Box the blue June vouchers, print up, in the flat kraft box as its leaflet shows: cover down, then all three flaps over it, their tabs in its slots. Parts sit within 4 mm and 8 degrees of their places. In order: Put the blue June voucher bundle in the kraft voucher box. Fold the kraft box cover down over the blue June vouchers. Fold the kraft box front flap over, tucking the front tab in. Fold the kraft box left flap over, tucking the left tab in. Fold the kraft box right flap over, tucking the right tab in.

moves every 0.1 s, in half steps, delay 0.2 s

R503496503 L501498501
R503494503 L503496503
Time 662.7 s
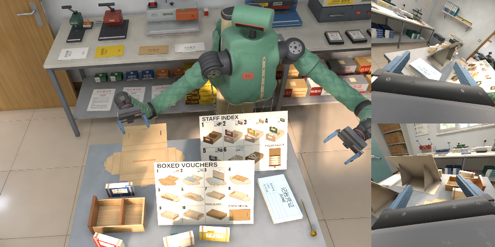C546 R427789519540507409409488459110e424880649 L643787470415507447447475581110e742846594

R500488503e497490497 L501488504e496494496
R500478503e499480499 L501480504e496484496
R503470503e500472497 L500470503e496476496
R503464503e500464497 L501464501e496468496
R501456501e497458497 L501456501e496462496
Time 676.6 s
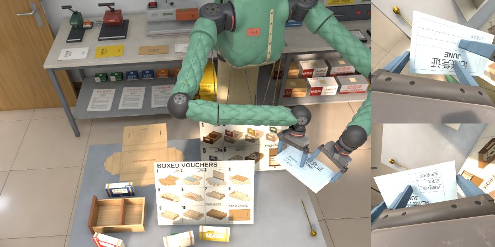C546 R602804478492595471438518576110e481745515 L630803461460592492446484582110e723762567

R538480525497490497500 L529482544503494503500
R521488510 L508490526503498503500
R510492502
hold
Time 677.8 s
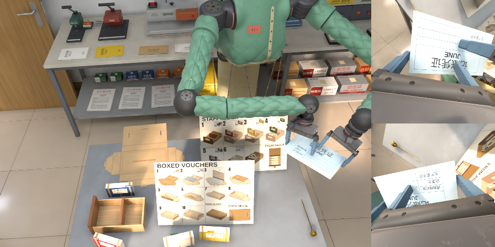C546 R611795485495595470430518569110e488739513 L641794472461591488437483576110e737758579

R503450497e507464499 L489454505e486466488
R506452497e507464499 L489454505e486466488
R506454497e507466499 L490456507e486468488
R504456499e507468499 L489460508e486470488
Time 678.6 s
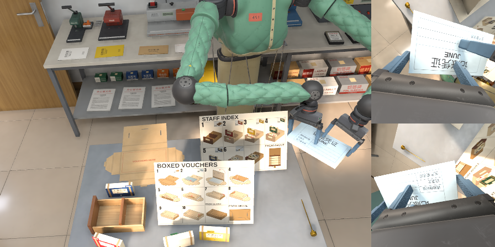C546 R611777485495595470430518569110e487722513 L641776471461591488437483576110e738740579

R504456499e506470500 L489460508e485470490
R504458499e507468502 L487464507e485468490
R503472497e508478500 L487476507e483480488
hold
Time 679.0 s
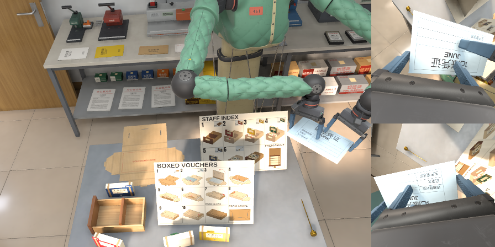C546 R611769485495595470430518569110e487714513 L641769471461591488437483576110e738732579

hold
hold
hold
hold
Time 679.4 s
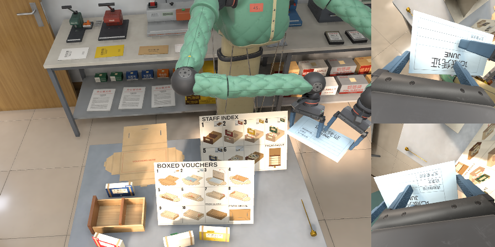C546 R610768485495595470430518569110e487711513 L641767471461591488437483576110e737729580

hold
L489494508
B500498500
R504492499 B499496501
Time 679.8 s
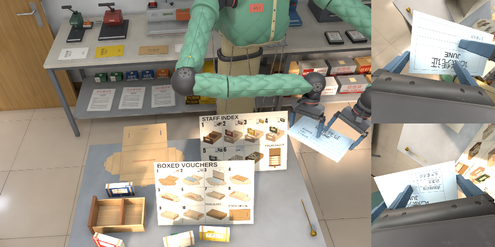C546 R610768485495595470430518569110e487710513 L641767471461591488437483576110e737729580

B499495501
B499494500
B499492501
B499491502
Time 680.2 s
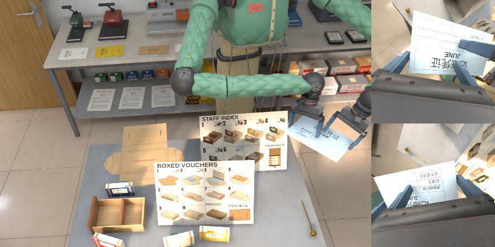C546 R609768485495595470430518569110e486711513 L639767471461591488437483576110e736729580

B499491501
B499491501
B498490501
B498489501
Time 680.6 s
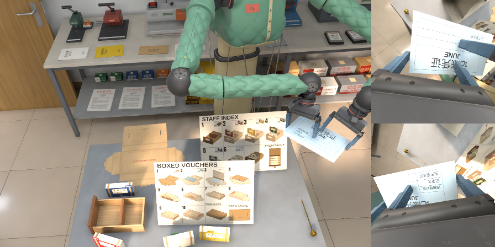C546 R606768484495595470429518569110e483711512 L636767471461591488437483576110e733729580

B499489501
B499490502
B499492501
B499493501
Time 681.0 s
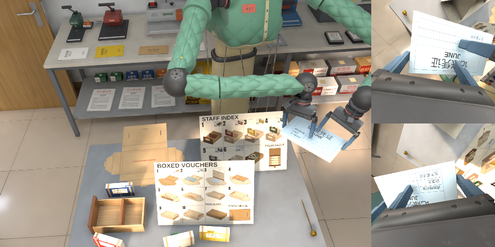C546 R602768484495595470429518568110e479710511 L632767471461591488437483576110e729729580

B499493501
B499494501
B499496500
hold
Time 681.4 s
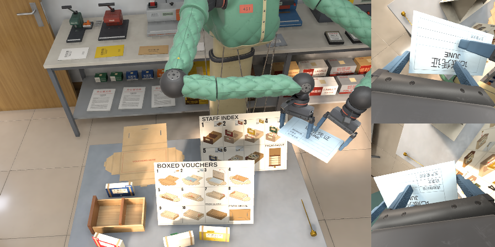C546 R600768484495595470429518568110e476711511 L630767471461591488436483575110e726729581

hold
B500499501
B500497501
B500496501
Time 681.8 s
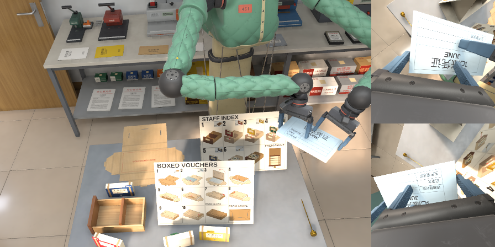C546 R599768484495595470429518568110e475710511 L629767471461591488436483575110e725729581

B499495501
B499493501
B499491501
B499491501
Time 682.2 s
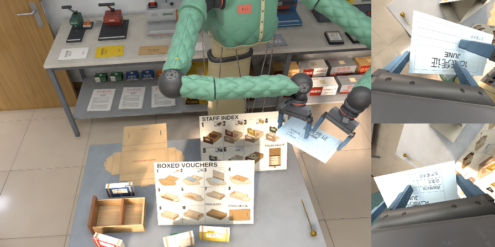C546 R597768484495595470429518568110e474710511 L628767471461591488436483575110e723729581

B498490501
B498490501
B499490501
B499490501
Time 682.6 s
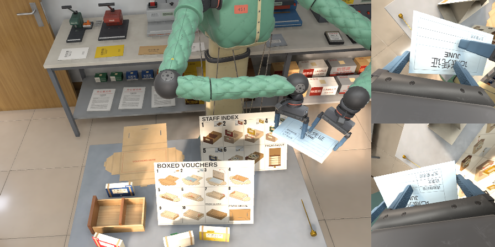C546 R594768484495595470428518568110e471710510 L624767471461591488436483575110e719729581

B499490502
B499491501
B499492501
B499493501
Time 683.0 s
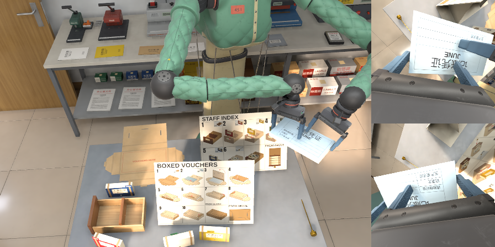C546 R590768484495595470428518567110e467711509 L621767471461591487436483575110e716729581

B499494501
B499495500
B499496500
hold
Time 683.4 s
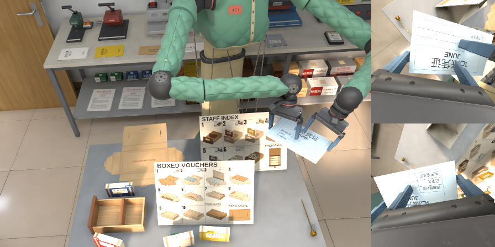C546 R588768484496595470428518567110e464710509 L618767471461591487436483575110e713729582

hold
B500498501
B500497501
B499495501
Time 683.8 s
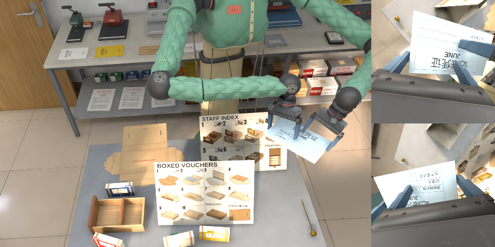C546 R587768484496595470428518567110e463710509 L618767471461591487436483575110e712729582

B499494501
B499493501
B499491501
B499490501
